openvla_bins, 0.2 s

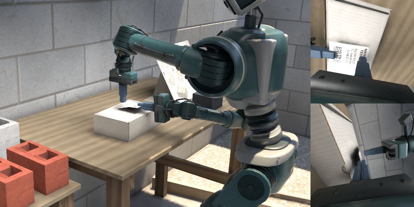R -57 9 1673, -86 -9 50, -4 -97 -24, 0. L -134 -18 1709, -3 95 30, -86 -18 48, 0. Base. Camera 1398, 4 -95 -30

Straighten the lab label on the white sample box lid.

128 128 128 128 128 128 7 128 140 132 128 128 128 0 128 128 128
